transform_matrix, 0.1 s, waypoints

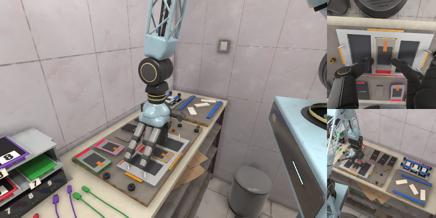R 513 -47 58, 0 -1 -100, 17 99 -1, 48, tips 0 -34 176, 30 129 153, 0 38 179, -30 130 152. Camera 309 418 447, 33 -84 -43, -93 -37 1
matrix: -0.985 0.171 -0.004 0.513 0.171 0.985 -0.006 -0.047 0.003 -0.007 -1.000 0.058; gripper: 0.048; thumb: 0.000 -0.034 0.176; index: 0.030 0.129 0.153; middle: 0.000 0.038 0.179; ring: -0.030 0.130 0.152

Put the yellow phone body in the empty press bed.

matrix: -0.986 0.168 -0.007 0.530 0.168 0.986 -0.001 -0.042 0.007 -0.002 -1.000 0.083; gripper: 0.034; thumb: 0.000 -0.028 0.175; index: 0.030 0.123 0.158; middle: 0.000 0.025 0.176; ring: -0.030 0.123 0.159
